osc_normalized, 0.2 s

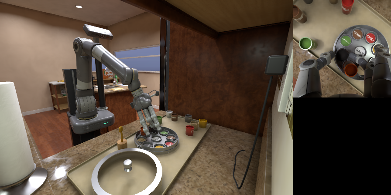R 555 222 67, 28 33 -90, 77 -64 0, 45, tips 0 -35 176, 30 103 173, 0 33 178, -30 103 173. Camera 1065 -210 371, -77 59 -24, 61 79 -1

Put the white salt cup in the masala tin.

[-0.052, 0.123, 0.135, -0.016, -0.021, -0.015, 0.34, 0.000, -0.006, 0.000, 0.000, 0.064, -0.044, 0.000, 0.010, 0.000, 0.000, 0.061, -0.044]
